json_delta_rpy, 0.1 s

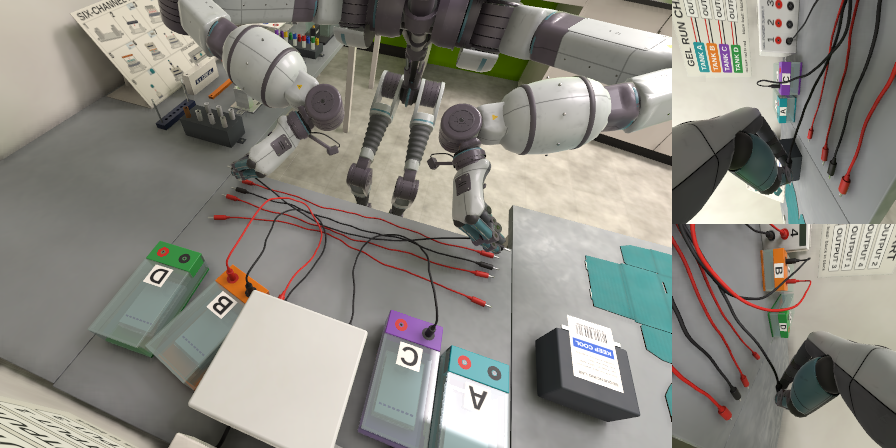R 695 -291 105, 0 -82 -57, 100 -5 6, 0, tips 21 45 153, 24 71 155, 9 56 79. L 693 314 103, 20 79 -58, -98 20 -6, 0, tips 21 -45 153, 24 -70 155, 9 -56 78. Base. Camera 1173 101 632, -60 -17 -78, -33 94 4

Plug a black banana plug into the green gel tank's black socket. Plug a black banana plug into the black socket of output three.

{"right": {"position": {"x": -9.6, "y": 0.1, "z": 1.6}}, "left": {"position": {"x": -10.3, "y": -1.1, "z": 2.0}}}
